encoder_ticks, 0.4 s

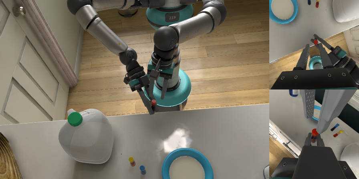R joints -50 135 34 116 20 -24 83, 542 -130 90, 78 35 -52, 53 -81 26, 17. L joints 106 -8 -80 44 90 -91 -144, 521 -115 168, 24 -15 -96, -31 -95 7, 31. Torso joints 194. Camera 935 -143 853, -54 -6 -84, 4 99 -10
1477,3581,2435,3367,2278,1775,2998,17,3253,1956,1133,2545,3070,1011,404,31,194

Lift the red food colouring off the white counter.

1477,3580,2434,3362,2269,1792,2988,11,3248,1964,1132,2564,3065,1022,393,31,194
